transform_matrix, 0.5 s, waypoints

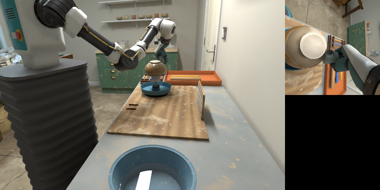R 569 -315 188, 31 -24 -92, 17 97 -20, 0, tips 16 46 121, 22 59 125, 4 56 125, -13 51 122, -28 54 109. Base. Camera -405 -890 412, 73 58 -36, 60 -80 -5
matrix: -0.936 0.168 0.308 0.569 0.094 0.966 -0.241 -0.315 -0.338 -0.197 -0.920 0.188; gripper: 0.000; thumb: 0.016 0.046 0.121; index: 0.022 0.059 0.125; middle: 0.004 0.056 0.125; ring: -0.013 0.051 0.122; little: -0.028 0.054 0.109
base: 0.000 0.000 0.000

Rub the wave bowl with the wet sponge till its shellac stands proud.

matrix: -0.985 0.109 0.138 0.582 0.076 0.972 -0.224 -0.317 -0.158 -0.210 -0.965 0.145; thumb: 0.018 0.067 0.111; index: 0.020 0.041 0.118; middle: 0.004 0.048 0.121
